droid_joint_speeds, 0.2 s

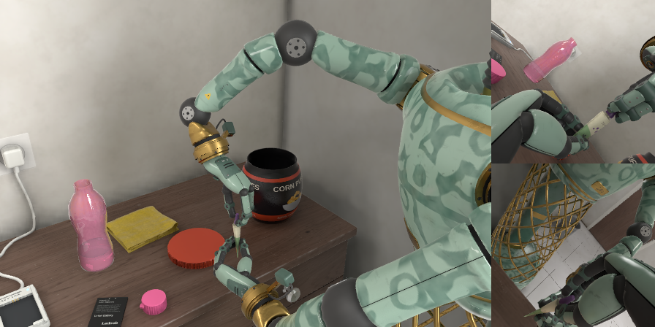R joints 116 4 -1 68 -155 78 32, 387 -149 137, 0 0 -100, -68 74 1, 12, tips 13 26 104, 18 49 106, 4 52 105. L joints 52 -5 47 45 -86 59 90, 389 -145 78, -10 -98 18, -99 11 4, 3, tips 12 -31 105, 18 -47 105, 3 -47 105. Torso joints 542. Camera 363 538 599, 1 -89 -46, -100 -1 0

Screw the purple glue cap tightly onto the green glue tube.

[-0.10, 0.00, -0.01, -0.17, 0.00, 0.06, 0.02, 0.94, 0.000, 0.012, 0.000, 0.000, -0.015, 0.001, 0.000, -0.012, 0.000, 0.00, -0.03, -0.02, -0.10, -0.02, 0.00, 0.09, 1.00, 0.000, 0.000, 0.000, 0.000, 0.000, 0.000, 0.000, 0.000, 0.000, 0.000]
